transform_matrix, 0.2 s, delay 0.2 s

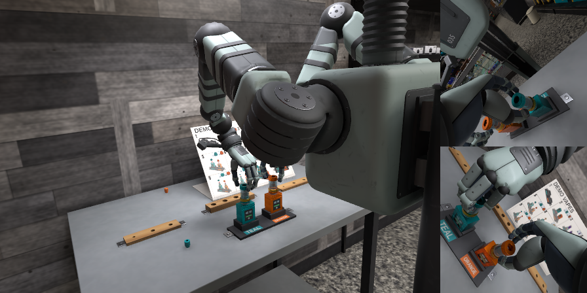R 404 -48 139, 0 1 -100, 98 22 0, 37, tips 12 14 105, 20 64 105, 6 64 105, -9 34 55. L 405 63 139, -1 1 -100, 98 21 -1, 37, tips 13 -14 104, 20 -64 106, 5 -64 105, -8 -34 55. Base. Camera -240 497 451, 85 -48 -24, -50 -86 -7
right matrix: -0.217 0.976 0.002 0.404 0.976 0.217 0.008 -0.048 0.008 0.003 -1.000 0.139; gripper: 0.037; thumb: 0.012 0.014 0.105; index: 0.020 0.064 0.105; middle: 0.006 0.064 0.105; ring: -0.009 0.034 0.055
left matrix: -0.210 0.978 -0.010 0.405 0.978 0.210 0.009 0.063 0.011 -0.008 -1.000 0.139; gripper: 0.037; thumb: 0.013 -0.014 0.104; index: 0.020 -0.064 0.106; middle: 0.005 -0.064 0.105; ring: -0.008 -0.034 0.055
base: 0.000 0.000 0.000

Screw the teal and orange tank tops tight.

right gripper: 0.024; thumb: 0.012 0.020 0.105; index: 0.020 0.057 0.105; middle: 0.006 0.057 0.105
left matrix: -0.210 0.978 -0.011 0.406 0.978 0.210 0.009 0.063 0.011 -0.009 -1.000 0.139; gripper: 0.023; thumb: 0.013 -0.020 0.104; index: 0.020 -0.055 0.106; middle: 0.005 -0.056 0.105
